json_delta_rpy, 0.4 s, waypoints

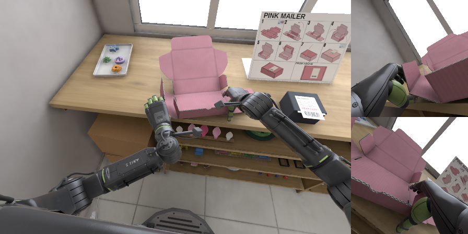R 579 -143 838, 21 3 -98, 97 14 22, 96, tips 15 -11 123, 21 106 124, 4 106 125, -12 106 122, -28 104 102. L 511 127 858, 69 22 -69, -59 -38 -71, 41, tips 15 -19 124, 21 -75 125, 4 -75 125, -13 -76 122, -28 -78 109. Base. Head 8 53. Camera 96 10 1369, 60 9 -80, 14 -99 0

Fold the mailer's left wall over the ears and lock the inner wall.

{"right": {"position": {"x": -0.7, "y": -0.7, "z": 0.0}, "rotation": {"roll": -0.2, "pitch": 0.1, "yaw": 0.0}, "thumb": {"thumb_x": 0.2, "thumb_y": -0.9, "thumb_z": 0.0}, "index": {"index_x": 0.0, "index_y": 0.0, "index_z": 0.1}, "middle": {"middle_x": 0.0, "middle_y": 0.3, "middle_z": 0.6}, "ring": {"ring_x": 0.1, "ring_y": 0.5, "ring_z": -0.8}, "little": {"little_x": 0.1, "little_y": 0.2, "little_z": 0.2}}, "left": {"position": {"x": 19.1, "y": -27.6, "z": 20.0}, "rotation": {"roll": 0.6, "pitch": 16.8, "yaw": -7.7}, "grip": 0.58, "thumb": {"thumb_x": -0.2, "thumb_y": 8.2, "thumb_z": 0.0}, "index": {"index_x": 0.1, "index_y": -6.8, "index_z": 0.1}, "middle": {"middle_x": 0.0, "middle_y": -7.7, "middle_z": 0.0}, "ring": {"ring_x": 0.0, "ring_y": -6.9, "ring_z": 0.0}, "little": {"little_x": 0.0, "little_y": -6.9, "little_z": 0.0}}, "base": {"forward": 0.6, "left": 0.2, "turn_left": 0.0}, "head": {"pan": 0.1, "tilt": -0.1}}
